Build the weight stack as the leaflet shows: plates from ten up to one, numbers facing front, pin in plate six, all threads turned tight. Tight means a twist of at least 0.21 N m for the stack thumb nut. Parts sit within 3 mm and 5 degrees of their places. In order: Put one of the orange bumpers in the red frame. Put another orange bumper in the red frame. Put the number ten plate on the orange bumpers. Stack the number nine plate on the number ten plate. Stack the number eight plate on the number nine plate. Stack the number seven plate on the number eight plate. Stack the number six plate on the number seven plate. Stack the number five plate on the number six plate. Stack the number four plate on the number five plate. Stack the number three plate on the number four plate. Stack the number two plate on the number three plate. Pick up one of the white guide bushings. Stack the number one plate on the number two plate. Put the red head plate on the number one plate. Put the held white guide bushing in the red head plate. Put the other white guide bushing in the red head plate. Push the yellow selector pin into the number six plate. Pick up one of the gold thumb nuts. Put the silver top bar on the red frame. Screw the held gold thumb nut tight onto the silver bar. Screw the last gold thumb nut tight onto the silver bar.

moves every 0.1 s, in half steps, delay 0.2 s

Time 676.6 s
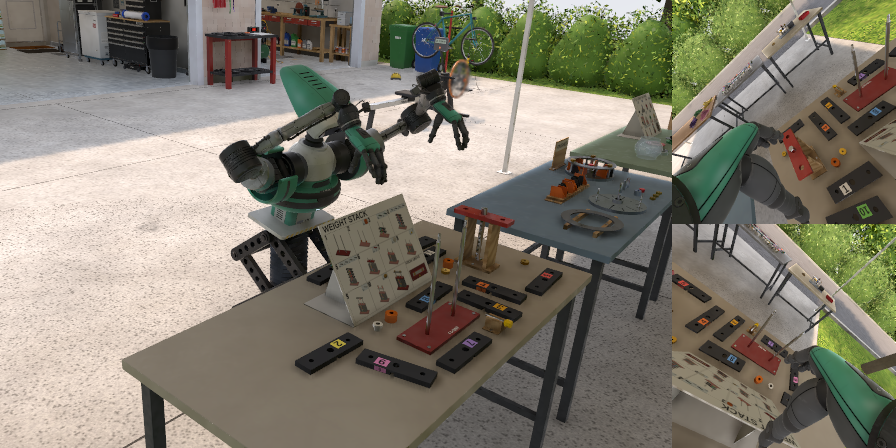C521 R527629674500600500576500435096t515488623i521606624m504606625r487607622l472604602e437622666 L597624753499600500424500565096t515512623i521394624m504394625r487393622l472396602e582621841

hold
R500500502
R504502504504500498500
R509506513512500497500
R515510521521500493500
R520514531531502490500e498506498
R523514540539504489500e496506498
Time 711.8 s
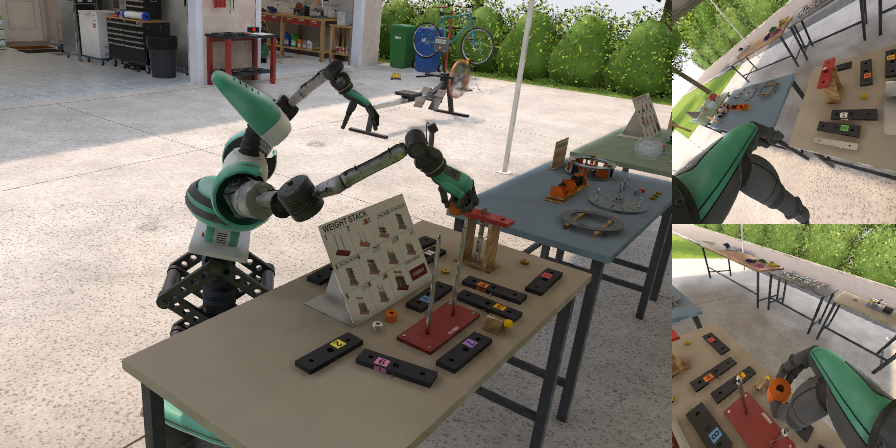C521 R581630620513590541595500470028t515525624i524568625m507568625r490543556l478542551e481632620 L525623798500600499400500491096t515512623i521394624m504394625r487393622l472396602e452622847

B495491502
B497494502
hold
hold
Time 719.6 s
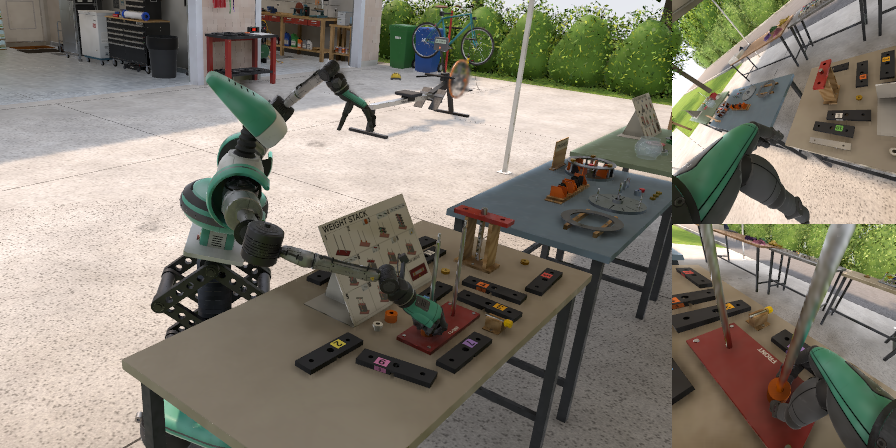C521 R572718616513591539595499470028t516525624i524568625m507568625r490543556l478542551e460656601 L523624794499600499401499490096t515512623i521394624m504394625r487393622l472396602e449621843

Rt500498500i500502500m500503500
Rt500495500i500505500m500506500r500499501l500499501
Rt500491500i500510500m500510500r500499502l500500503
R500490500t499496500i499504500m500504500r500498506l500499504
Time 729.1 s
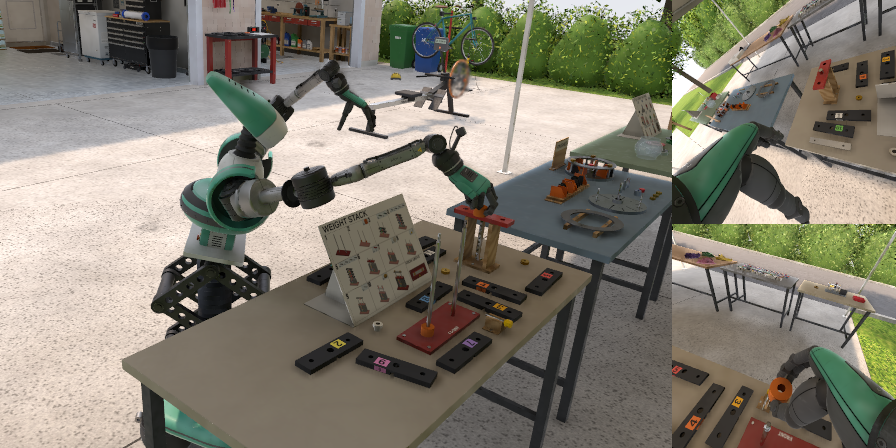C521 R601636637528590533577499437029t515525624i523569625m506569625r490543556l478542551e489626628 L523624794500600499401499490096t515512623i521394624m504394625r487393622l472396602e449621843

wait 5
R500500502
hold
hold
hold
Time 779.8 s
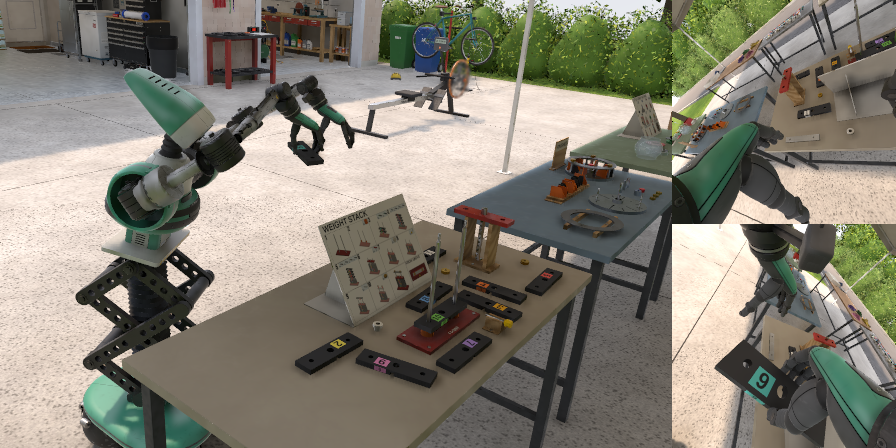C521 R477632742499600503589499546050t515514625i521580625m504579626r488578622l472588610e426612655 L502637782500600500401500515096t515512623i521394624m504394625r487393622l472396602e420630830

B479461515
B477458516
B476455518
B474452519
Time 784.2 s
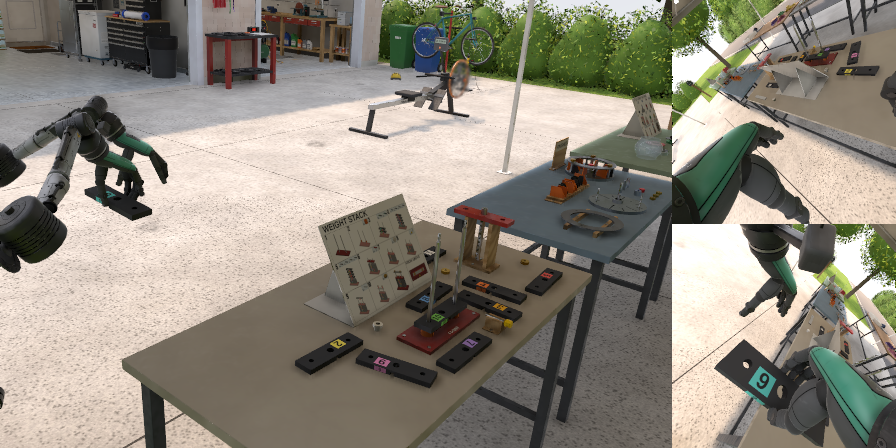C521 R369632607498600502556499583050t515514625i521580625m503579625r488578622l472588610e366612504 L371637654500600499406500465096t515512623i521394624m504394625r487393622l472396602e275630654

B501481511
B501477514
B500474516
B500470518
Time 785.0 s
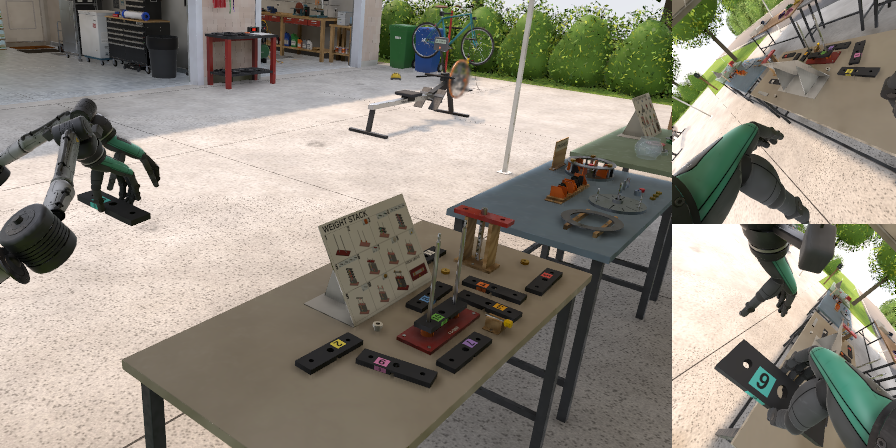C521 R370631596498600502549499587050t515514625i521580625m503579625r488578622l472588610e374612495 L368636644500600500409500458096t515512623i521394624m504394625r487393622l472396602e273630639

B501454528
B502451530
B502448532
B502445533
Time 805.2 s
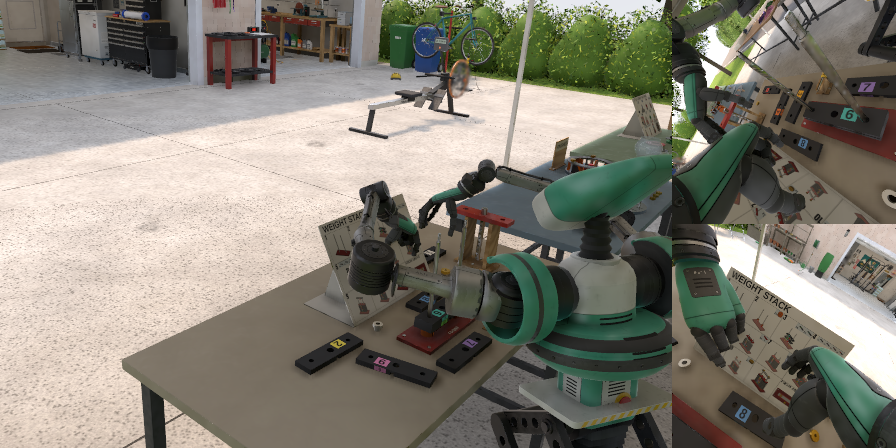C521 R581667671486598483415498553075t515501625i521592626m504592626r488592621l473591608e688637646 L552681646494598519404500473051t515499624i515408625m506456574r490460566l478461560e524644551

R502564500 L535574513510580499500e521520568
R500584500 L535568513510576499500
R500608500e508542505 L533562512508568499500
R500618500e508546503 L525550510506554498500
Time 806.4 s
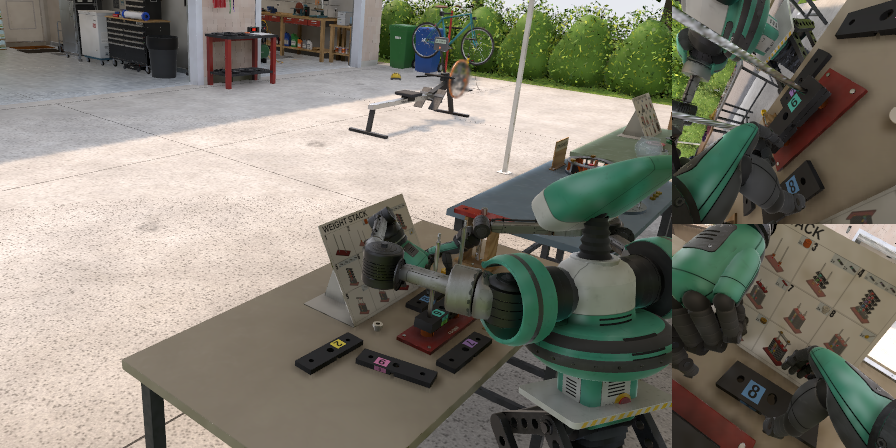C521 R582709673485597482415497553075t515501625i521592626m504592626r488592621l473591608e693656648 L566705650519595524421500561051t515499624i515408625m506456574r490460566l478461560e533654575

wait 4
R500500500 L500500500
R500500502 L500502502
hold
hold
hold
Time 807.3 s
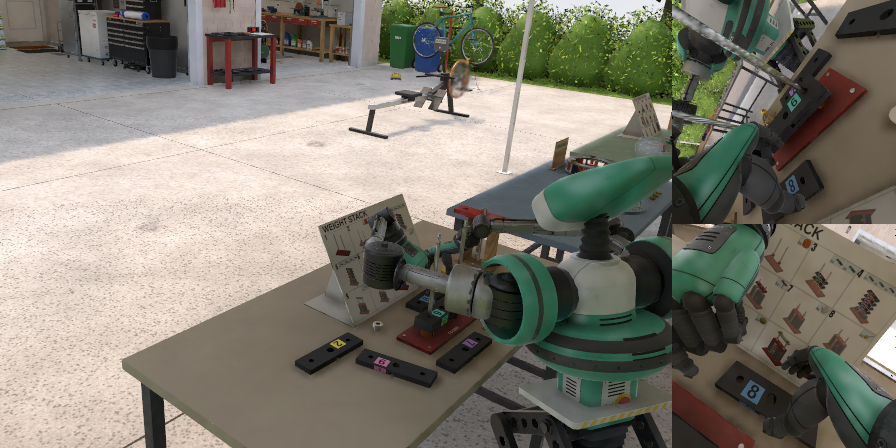C521 R582709673485597482415497553075t515501625i521592626m504592626r488592621l473591608e693656648 L566706650519595524421500561051t515499624i515408625m506456574r490460566l478461560e533654575

R498510498t500503500i500498500m500497500r500497500l499500500 L504514506t500497500i500504500
R496522498t500504500m500499500 L509534513t500496500i500505500
R496540498t500515500i499493500m500496499 L517562519t500485500i501515500m500500497r500500498l501500498
R498548500t500501500i499500500m499500500 L519578521500498500500t500499500i500502500m500501500r500501500l501500500e518528523
R498546500t500510500i500495500m500496500l500502499 L513574515t500501500i500498500e517524519
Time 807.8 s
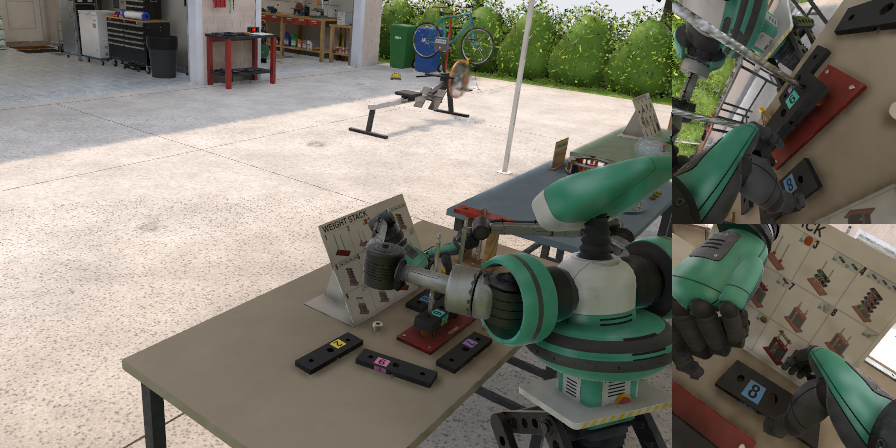C521 R582711673486597482415497553072t515503625i521590626m504590626r488590621l472590609e692657648 L566709651519595524421500561048t515497624i515411625m506456574r490460566l478461560e534656577

R500532500t500494500i500502500m500500501 L506554506m500500501r500500501l500500501
R500516498 L502528500
Rm500501500
hold
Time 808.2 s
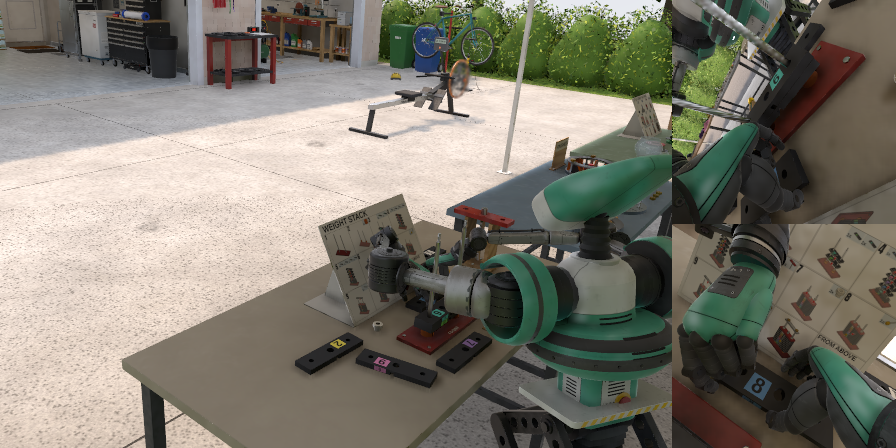C521 R581720673486597482415497553061t515511625i521586626m504588625r488590621l473588609e691661647 L569723655519595524420501560044t515494625i515413625m506457574r490460566l479461560e537661581

hold
Lt500497500i500503500
Lt500495500i500505500
Li500505500
Lt500496500i500505500
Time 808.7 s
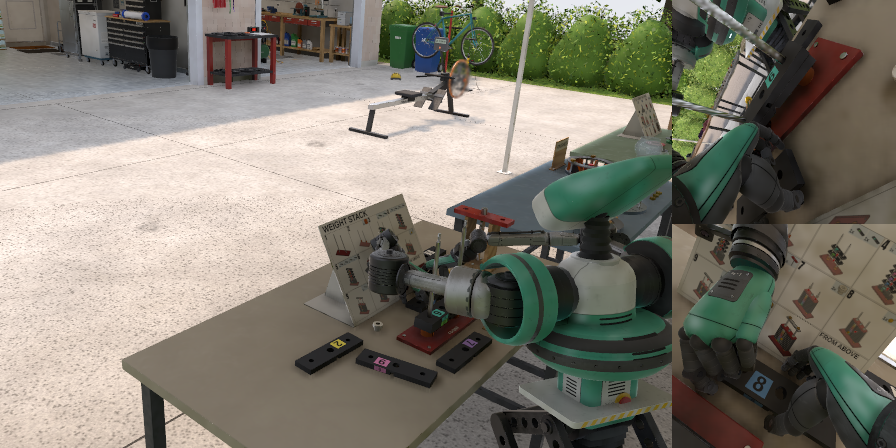C521 R582721672485597482415497553069t515505625i521589626m504589626r488590621l473588610e691661647 L569724654519595524420500560042t515492624i515415625m506456574r490460566l479461560e537661581

Lt500501500i500505500
Li500505500
Li500505500
Li500505500
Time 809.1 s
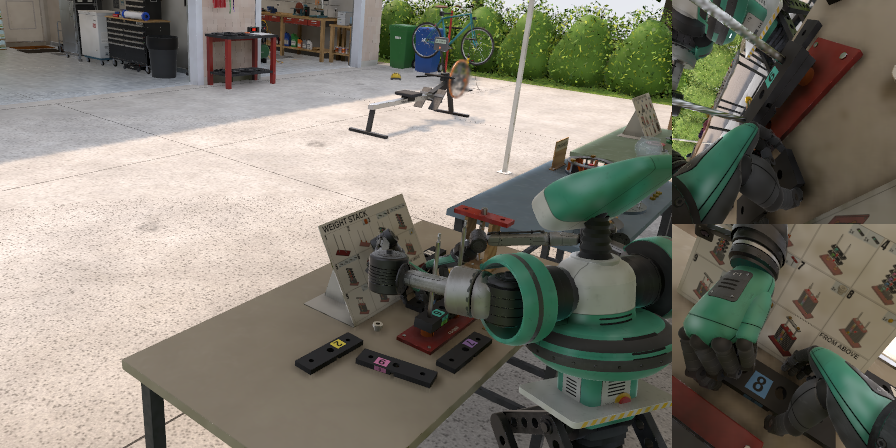C521 R582721673485597482415497553069t515505625i521589626m504589626r488590621l473588610e691661647 L569724654519595524420500560038t515491625i515420625m506456574r490460566l479461560e537661581

Lt500494500i500506500
Lt501479498i502519496m500500498r500500497l500500498
Lt502465493i504532490m500500497l501500497
Lt503461491i505536487m500500497r500500497
Lt503460490i505538486m500500497r500500497l501499497
Lm500500497r500500497
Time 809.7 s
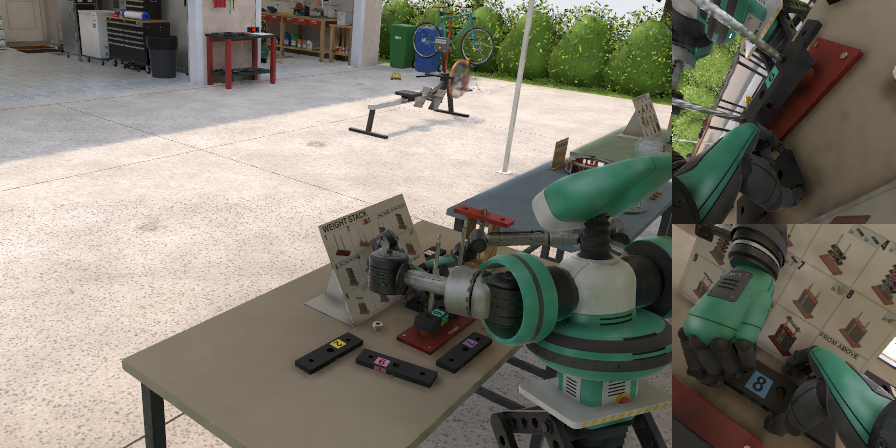C521 R582721673485597482415497553069t515505625i521589626m504589626r488590621l473588610e691661647 L569724654519595524420500560034t515489624i516424625m506456572r490460564l479461558e537661581

Lm500500497r500500497l501500498
Lm500500497r500500497l500500498
hold
Lm500500497r500499497l500500498
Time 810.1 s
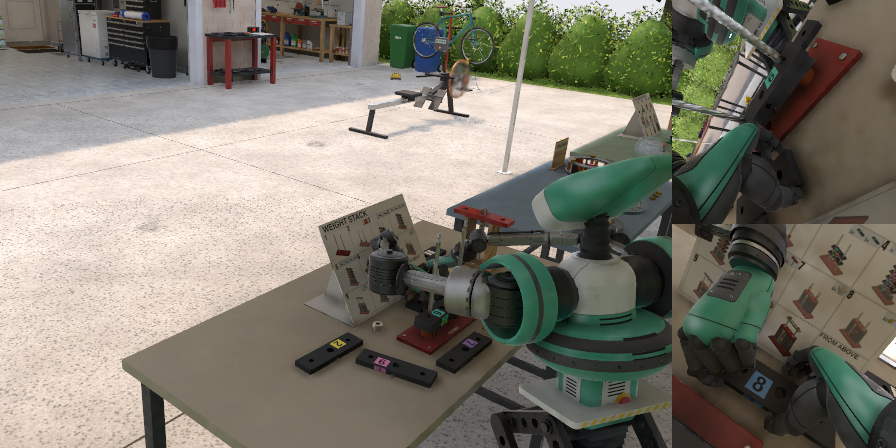C521 R581721672486597482415497553069t515505625i521589626m504589626r488590621l473588610e691661647 L569724654519595524420500560033t514489625i514425625m506456568r490460561l479460555e537661581

L502492502500500500500
L502484504m501500497l500499498
L504470506
L504458504500500500500t504460489m500499498r500499499
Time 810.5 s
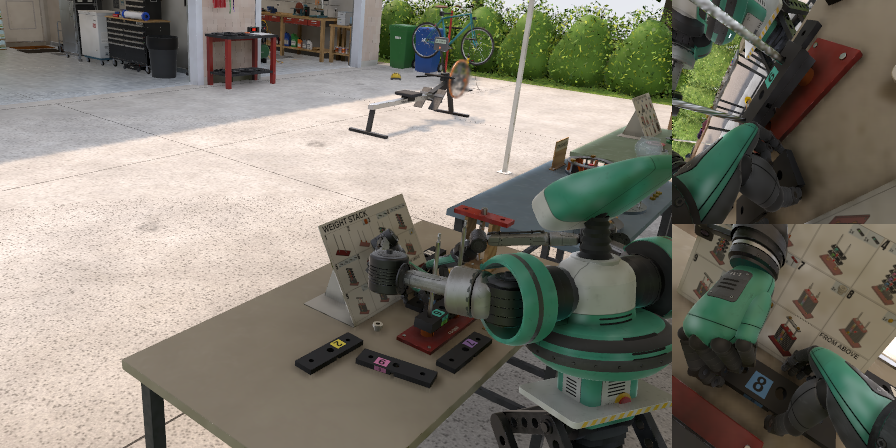C521 R581721673486597482415497553069t515505625i521589626m504589626r488590621l473588610e691661647 L569724655518595524420500561033t515489625i514425625m506456565r490459558l479460552e537661581

L504450502
L504456502l500499499
L502472502r499499499
hold
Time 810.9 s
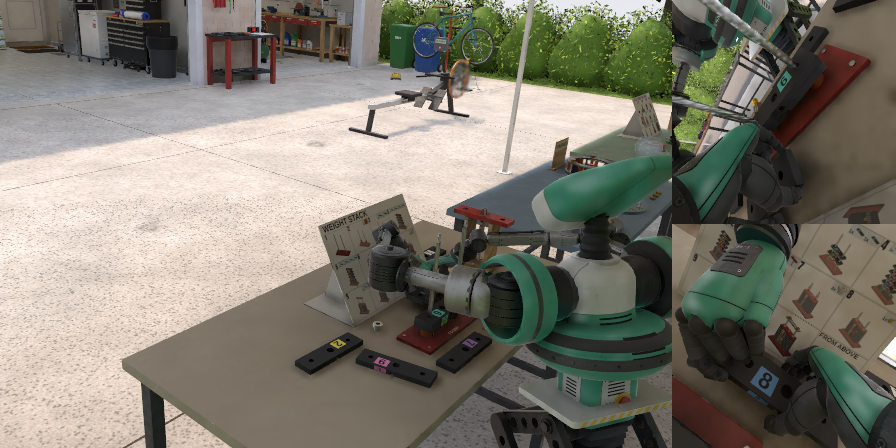C521 R582721673485597482415497553069t515505625i521589626m504589626r488590621l473588610e691661647 L570717656518595524421500561034t515489625i514425625m506455563r490459557l478459552e537659581

L500494500
hold
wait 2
R502498502t500504500i500496500m500494500r500494500l499498500
R504498504500502500500t500510500i500490500m500489500r500488500l499492500
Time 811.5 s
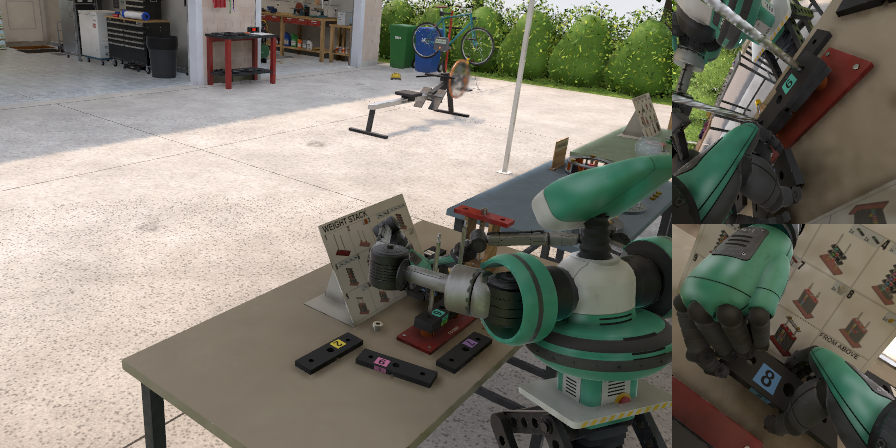C521 R582721673486597482415497553069t515505625i521589626m504589626r488590621l473588610e691661647 L570715656518595524421500561034t515489625i515425625m506455563r490458556l478458551e538658581

Rt500510500i500489500m500488500r500488500l499492499
Rt500510500i500489500m500488500r500488500
Rt500505500m500495500r500495500l500494499
Ri500497499m500499499r500499500l500497500
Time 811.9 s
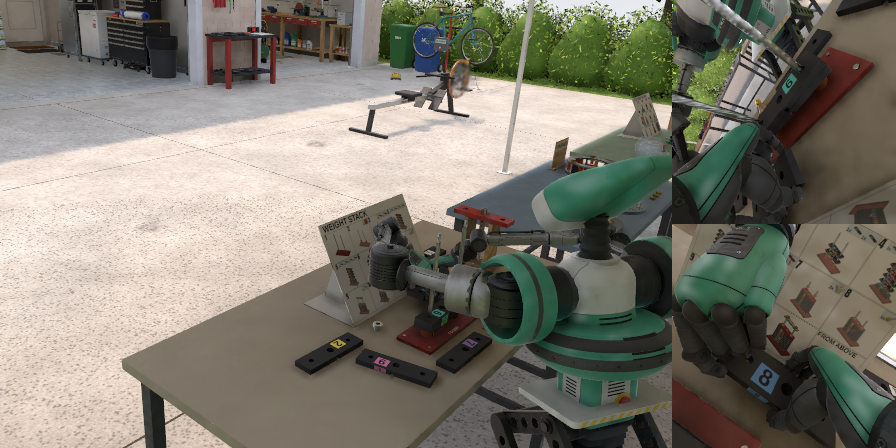C521 R582721673485597482416497554051t515513625i521580626m504578626r488578621l472579610e691661647 L570715656518595524421500561034t516489625i515425625m506455563r490458556l478458551e538658581

Rt500517497i500493498m500498498r500498500
Rt501528494i500487498m500495498r500497499
Rt501530492i500485497m500493498r500496499l500498500
Rt500530492i500481497m500489498r500495499
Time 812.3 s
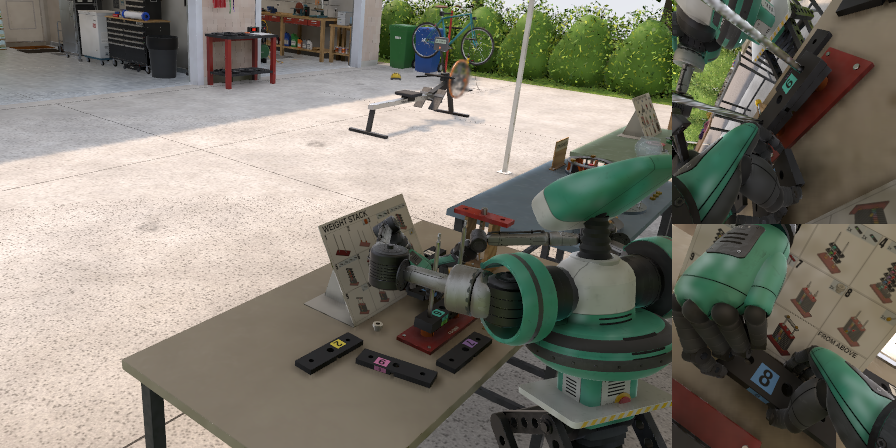C521 R582721673486597482416498554046t516516625i521578625m504576625r488577622l472576609e691661647 L570715656518595524421500561034t515489624i515425625m506455563r490458556l478458551e538658581

Ri500480496
Rl501496500
Rr501495499
Rt500529492
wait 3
Rt499528492 Lt502460490r500499500
R502492498
R502490498
hold
Rt498527493
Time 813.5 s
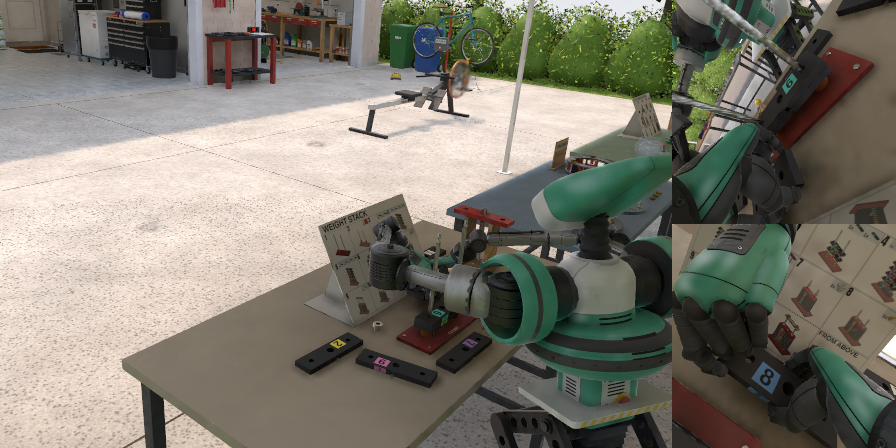C521 R582721673486597482416498554040t517519624i521576625m504572625r488576621l472576609e691662647 L570715656518595524421500561034t515489625i515425625m506455563r490457556l478458551e538658581

hold
L502500498t502465492i505535489
R502490498 Lt501483498i502516497
R502488498 L500496498t500501500i500499500
R500478498 L496488494
R498468498t498527493i499482497m501494499 L491482485t500502500i500499500
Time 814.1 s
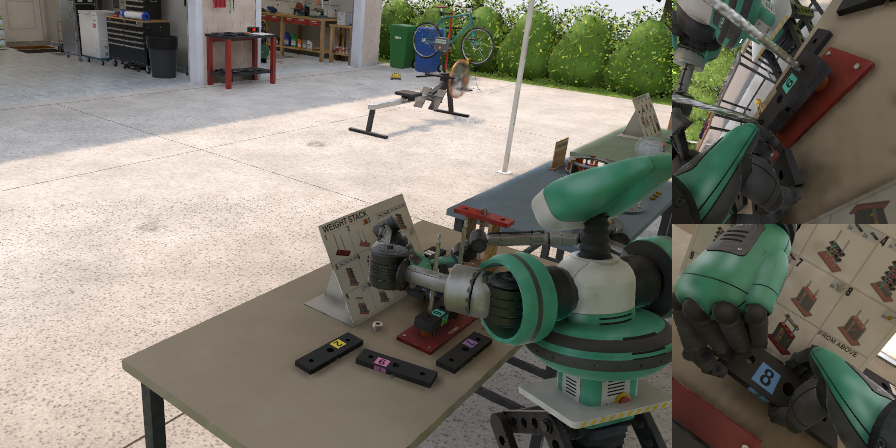C521 R582721673486597482416498554040t516519624i521576625m504572625r488575621l472575609e691661647 L570715656518595524420500561034t514489624i515424625m506455563r490457556l478458551e538658581

R498462496502498500500 L484470475t500502500i500499500
R500456496 L474458466t500504500i500497500e476478466
R500464496t498526493i500483496 L471448462t501506500i501491500m500501505r500502503l500501504e476474466
R500476498t498525494i500484497m500495498 L469446462t501509500i501486500m500501506r500503504l500501503e478476464
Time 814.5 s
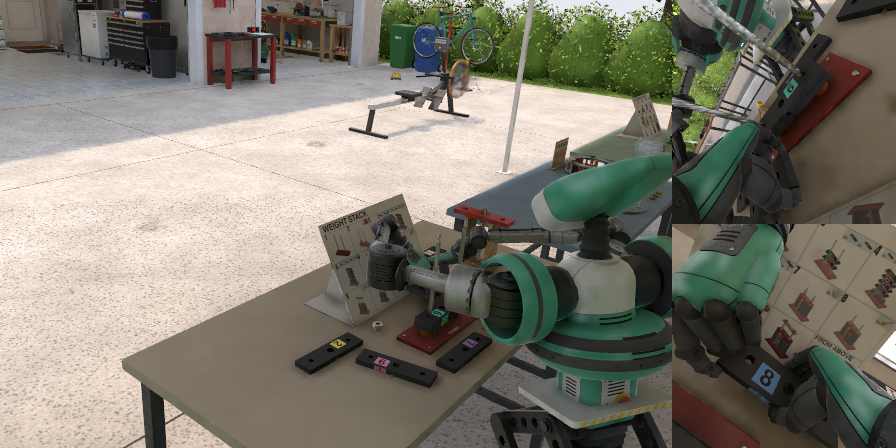C521 R582718673486597482416497554040t515518624i520576625m504572625r488575621l472575609e691660647 L568712654518595524420500560038t514491624i514421625m506455563r490457556l478458551e536657579

Rl502497500 L476452468t501506500i501489500m500499507r500502506l501502506
Rt500525494i500486497 L484466477t500503500i500495500m500500506l501500503
Rm500496499r500497500 L491480487m500500505r500500503l500500503
Lt500499500m500501504r500500502l500500502
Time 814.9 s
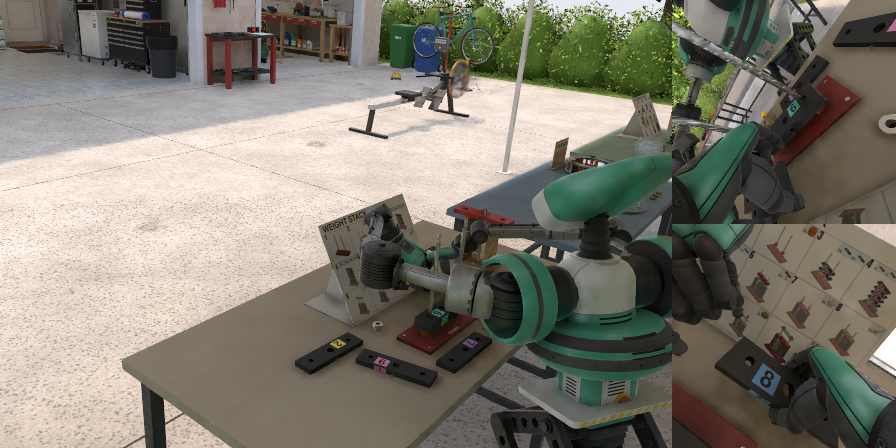C521 R582714673486597482415497553040t514518624i520575625m504571625r488575621l472576609e691658647 L562702647518595525420500560052t515499625i515408625m506456568r490460560l478460554e531652572

Rt501525494l500498500 L502498496r500500502
Lr500500502
Rr500496499 Lr500500502l501500501
L500498498
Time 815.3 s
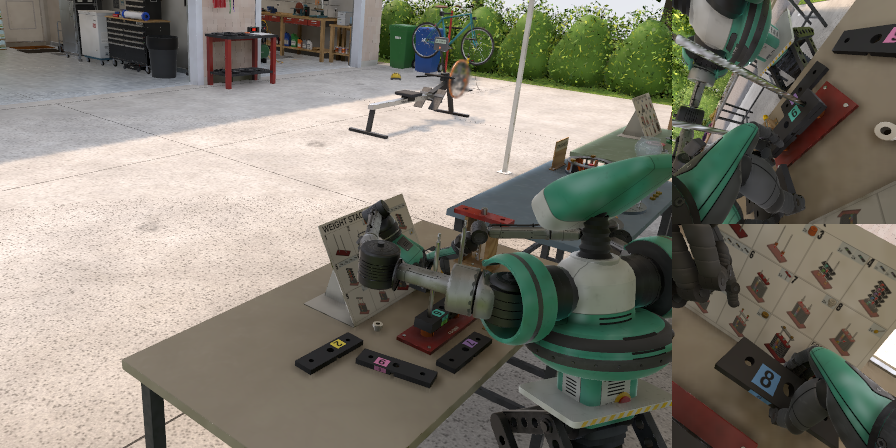C521 R582714673486597482415497553041t514518624i521575625m504571625r488575622l473576609e691658647 L561699646518595524420500561052t515499625i515408625m506456574r490460564l478460558e530652570

R502492498
R502494498 L500496496l500501501
L502496496
Rt502526494l500497500
hold
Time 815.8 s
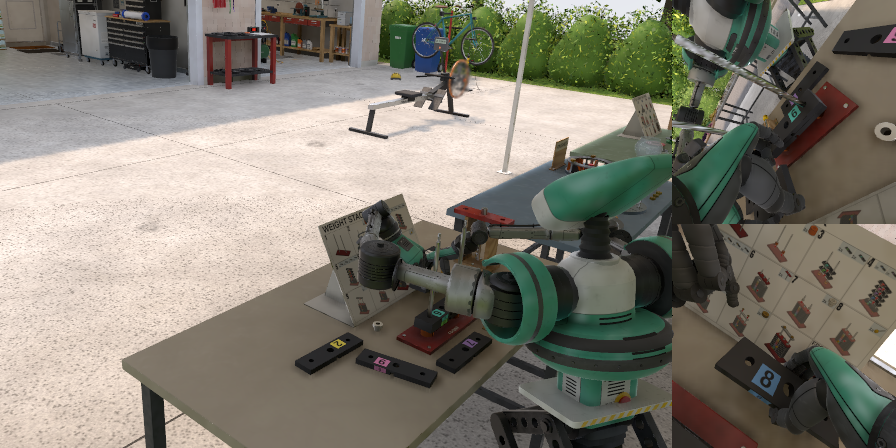C521 R582715673486597482415497553041t514518624i521575625m504571625r487575621l473576609e691659647 L561699645518595524420500561052t515499625i515408625m506456574r490460566l479461559e530652570

hold
L496490498498490500500
L492480495498478502500
L484464493496460504500
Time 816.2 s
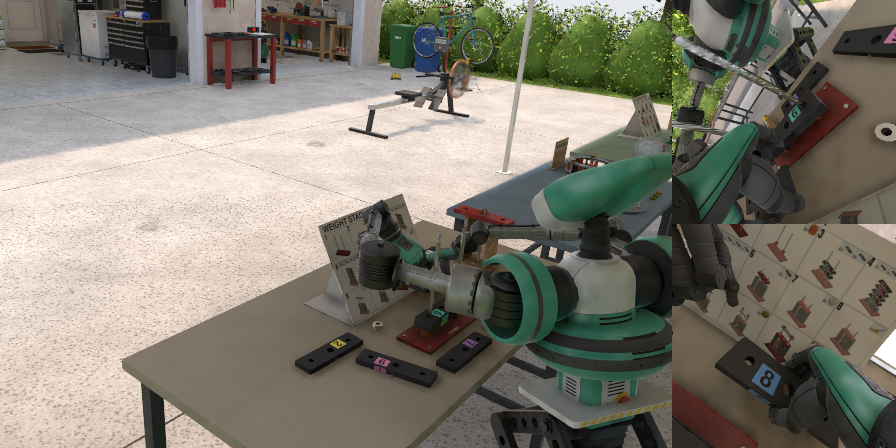C521 R582715673486597482415497553041t514518624i521575625m504571625r487575621l472576609e691659647 L561699645518595524420500560052t515499625i515408625m506456574r490460566l478461560e530652570

L479452488496446504500
L473440488494434504500e478478438
R500488498 L469434488492426501500e480476436
R502476498 L469432490490422501500e484478437
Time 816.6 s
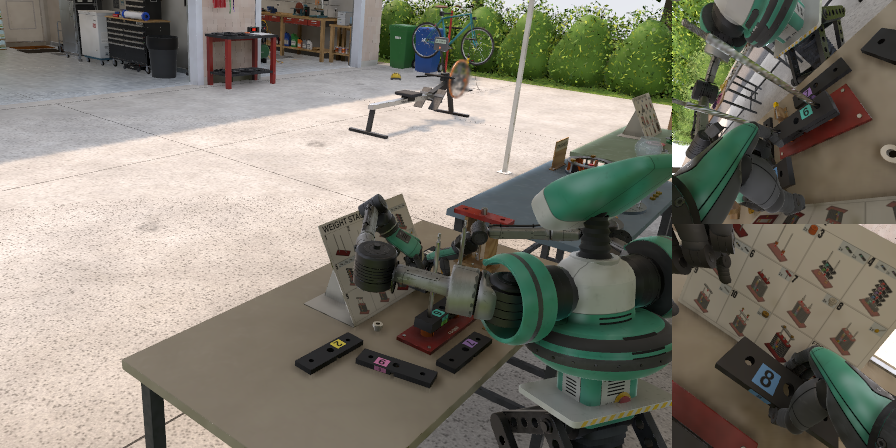C521 R582715673486597482415497553041t514518624i521575625m504571625r487575621l472576609e691659648 L556690644507597525404500527052t515499625i515408625m506456574r490460566l478461560e526649561

R502458498e500478500 L467430490490420499500e486478443
R502430498t503526494i500485497l500497500e502466500 L467430490492420497500e492480447
R500404498e502456500 L467430490492420497500e495480452
R502388496e498452502 L467434490492420497500
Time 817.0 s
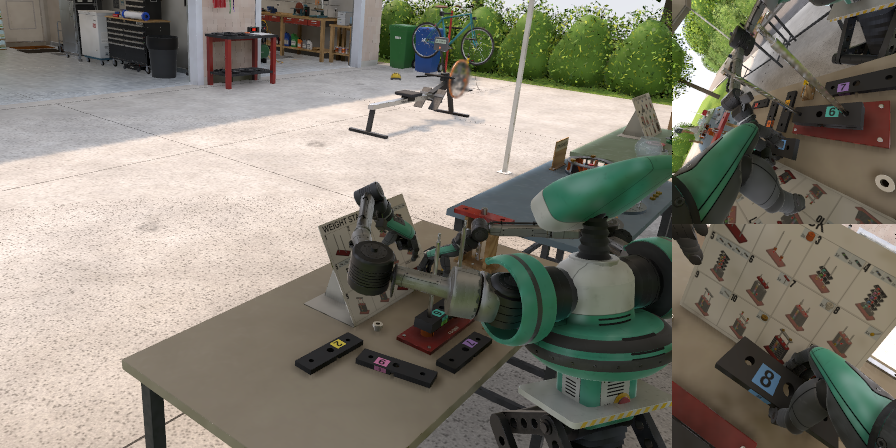C521 R582711673486597482415498553041t514518624i521575625m504571625r487575621l472576609e692658648 L549678643495598519402500479052t515499625i515408625m506456574r490460566l478461560e524645552

R500374494e500444498 L467432492492420495500
R499366488502500498500e498440494 L467430492492420493500
R498368474e495440492 L467432490495420492500
R495374460504500496500e487438489 L465432489497420492500
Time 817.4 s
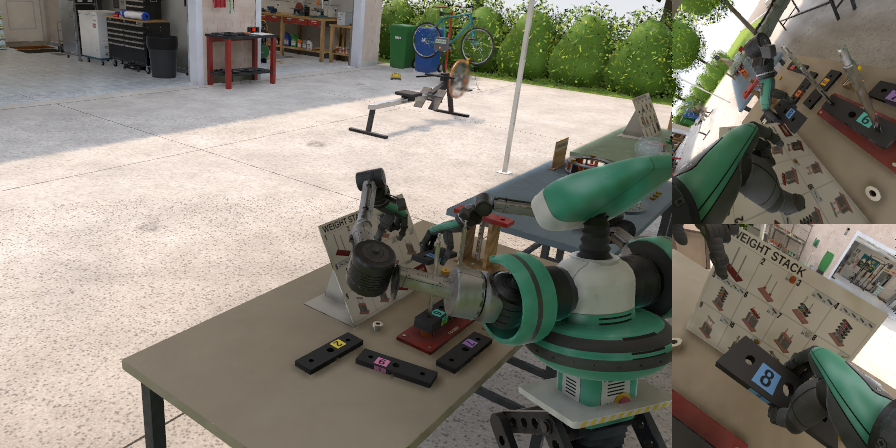C521 R581689672486597482415497553040t515518624i521575625m504571625r487575621l472575609e692648648 L542665641490599509428499430052t515499625i515408625m506456574r490460566l478461560e523641543

R492378445506502494500e483436485 L463432489497420492500
R489388429509502493500e479434480 L463430489497420492500
R490396419509502493500e480430476 L465430489499422492500e504486502
R487408405511502493500t501525494r500496499l500497500e476432472 L469438490501428492500e507474509
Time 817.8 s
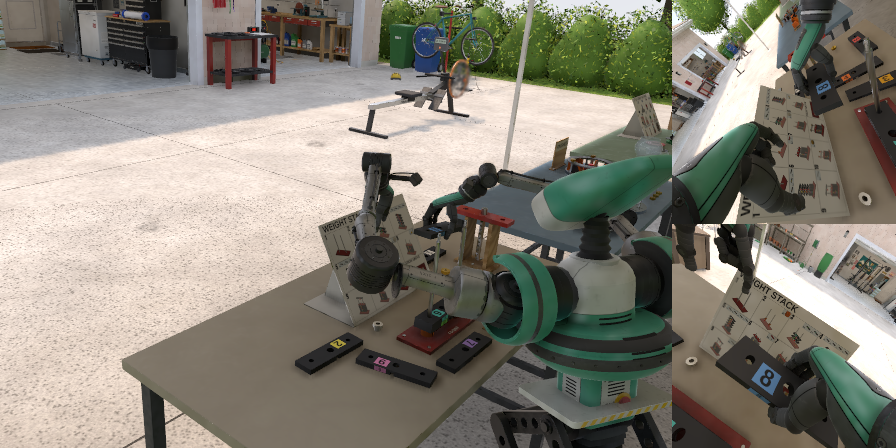C521 R580665663489598486416498554040t516518624i521575625m504571625r487575621l472575609e690636646 L534652639493600501476499403052t515499625i515408625m506456574r490460566l478461560e524638540

R485416401511504493500e470432466 L473446490501436492500
R485430405511502491500e467440464 L480458493500450496500
R488440417511502491500e468452466 L486472493500466498500
R492454437e476464472 L494486498500484500500
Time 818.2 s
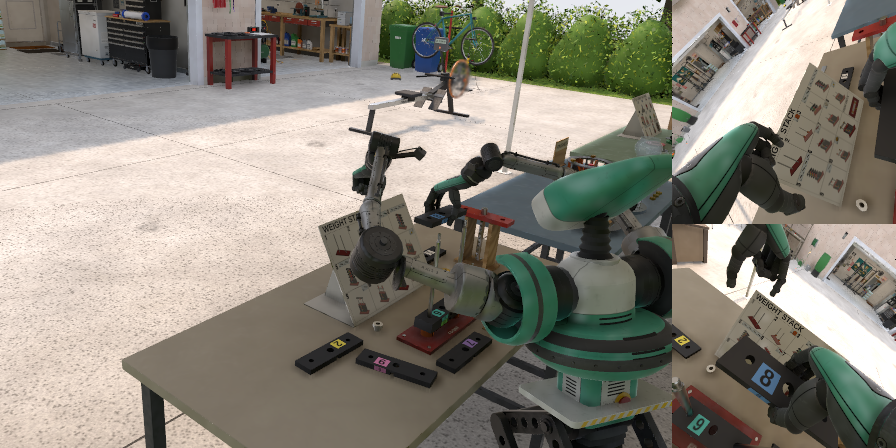C521 R577647643495600494417499555040t516518624i521575625m504571625r487574621l472575609e684620638 L527639637499600499528499404052t515499625i515408625m506456574r490460566l478461560e526631541

R495466458504502496500
R499480480 L502498500500500500500
hold
Rt499525494l500497500 L502498498
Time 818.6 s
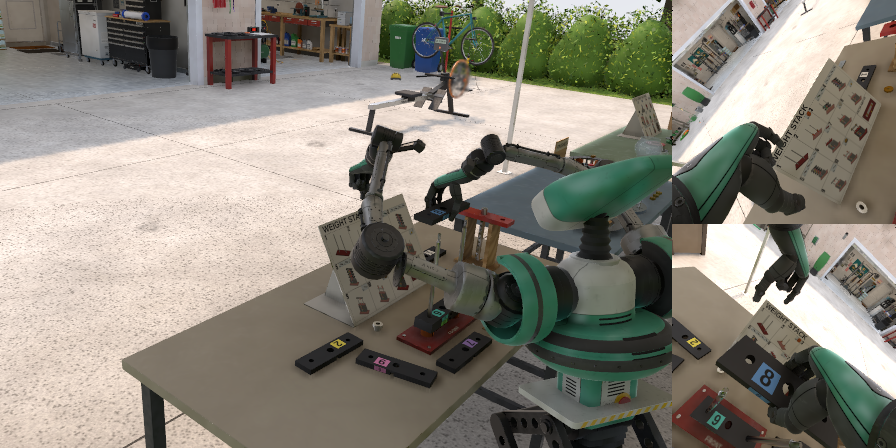C521 R576642633498600498417499556040t516518624i521575625m504571625r487574621l472575609e680615635 L526637637500600499535499406052t515499625i515408625m506456574r490460566l478461560e526631542

hold
hold
hold
hold
hold
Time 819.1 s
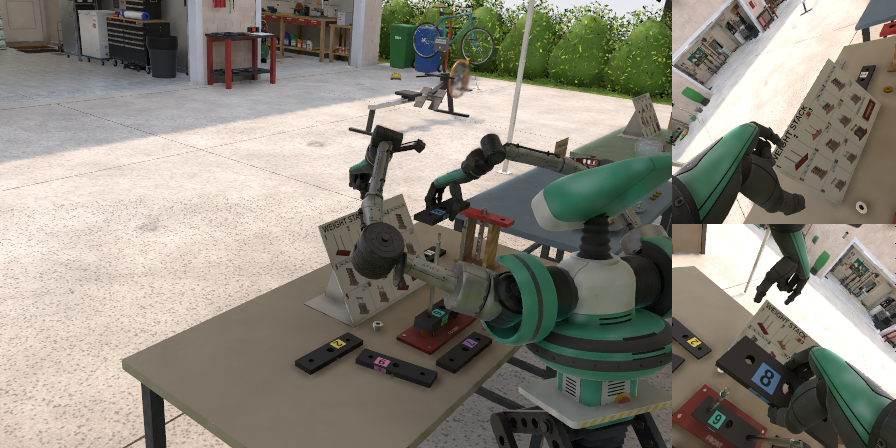C521 R576642633498600498417500556040t516518624i521575625m504571625r487574621l472575609e680615634 L526637637500600499534499406052t515499625i515408625m506456574r490460566l478461560e526631542

hold
hold
hold
L504498498
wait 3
R513498489
R525506480498500500500
R536516472498500498500
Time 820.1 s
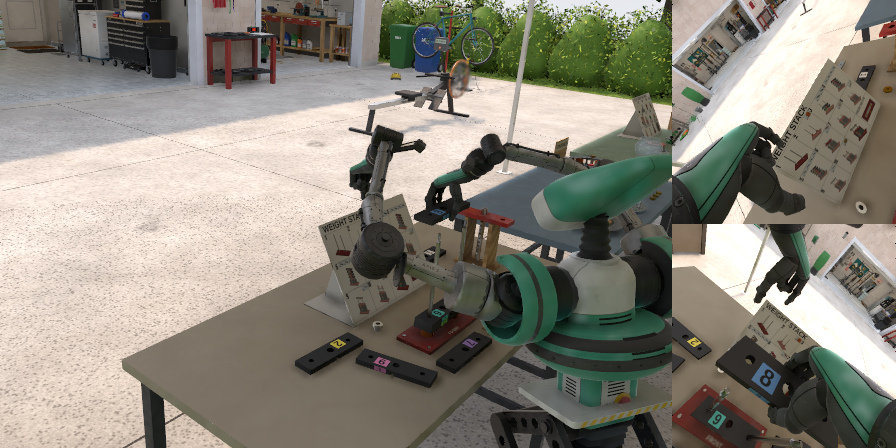C521 R576642633498600498417500556040t516518624i521575625m504571625r487574621l472575609e680615634 L527637637500600499534499406052t515499625i515408625m506456574r490460566l478461560e526631542

R536520474498500498500
R525526482498500498500t498524495i500486498r501496499l501497500
R513530491
R504530498e508508507
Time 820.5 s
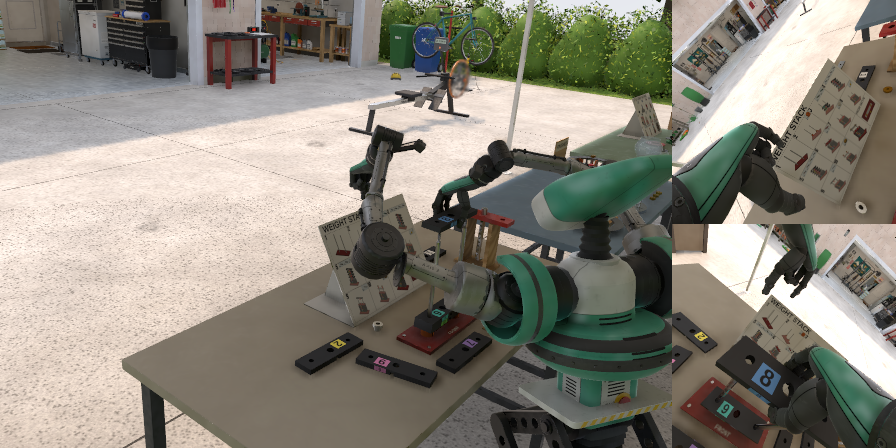C521 R581646629499600497417501557040t516518624i521575625m504571625r487574621l472575609e685615636 L527637637500600499534499406052t515499625i515408625m506456574r490460566l478461560e526631542

R500526498e504506504
R500518498e502504502
R502512498e500504502 L502498496
R502502498t500526494i500484497m500494498e500500500
